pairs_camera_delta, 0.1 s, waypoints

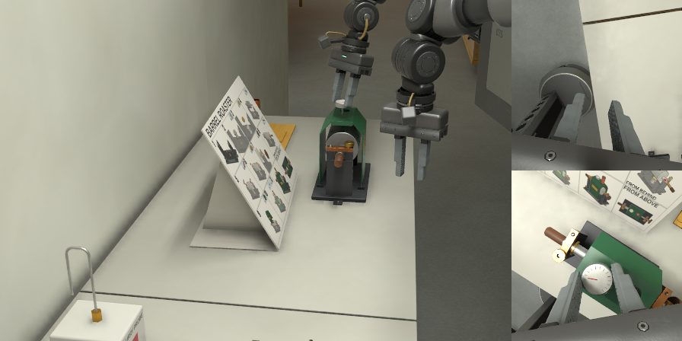R 216 -176 1780, -19 95 23, -56 -30 77, 36. L 286 1 1316, 2 93 38, -85 -18 50, 31. Base. Camera 754, -3 -93 -38

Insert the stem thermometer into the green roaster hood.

R: position x=+1 y=+2 z=+0 rotation rx=-0.2 ry=+0.8 rz=+0.2 grip=-5 | L: position x=+0 y=+0 z=+0 rotation rx=+0.1 ry=-0.8 rz=-0.2 | base forward=+0 left=+0 turn_left=+0.0
